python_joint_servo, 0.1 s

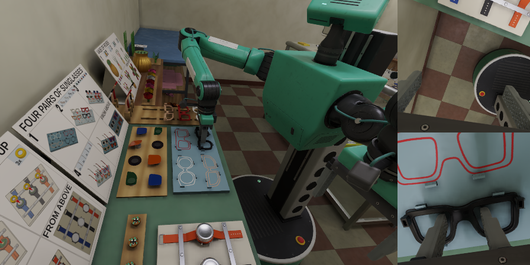R joints 100 34 -107 126 -90 75 -79, 426 -98 13, -1 0 -100, -18 -98 0, 45. L joints 19 115 -4 125 118 -90 30, 367 447 222, 0 0 -100, 0 -100 0, 110. Torso joints 476. Base. Camera 710 564 524, -31 -77 -57, -95 30 11
right.servo_j([1.743, 0.592, -1.876, 2.195, -1.571, 1.317, -1.385])
right.gripper.move(0.045)
left.servo_j([0.335, 2.002, -0.071, 2.180, 2.068, -1.563, 0.520])
left.gripper.move(0.110)
torso.move(0.476)
base.move(0.000, 0.000, 0.000)

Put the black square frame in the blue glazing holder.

right.servo_j([1.773, 0.624, -1.851, 2.199, -1.527, 1.343, -1.418])
